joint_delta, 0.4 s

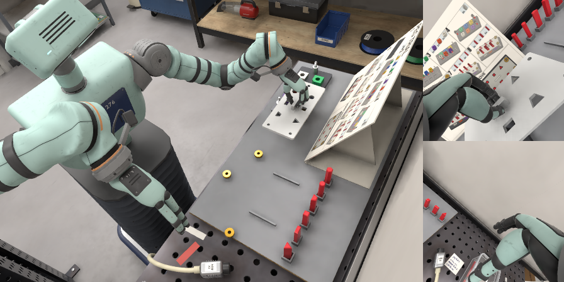R joints 134 62 -89 97 -114 95 -145, 525 -110 367, 0 0 -100, 100 0 0, 81, tips 13 -10 103, 18 89 104, 3 89 105. L joints 23 43 27 117 90 -131 57, 459 436 114, 0 0 -100, -100 -10 0, 6, tips 13 -30 104, 17 -48 105, 3 -48 105. Torso joints 219. Base. Camera 823 -190 866, -51 38 -78, 75 64 -18

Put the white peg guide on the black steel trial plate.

R498500500501499499501500 L453521647407537514332494t501492498i500505498m500503499 T501 B500500500
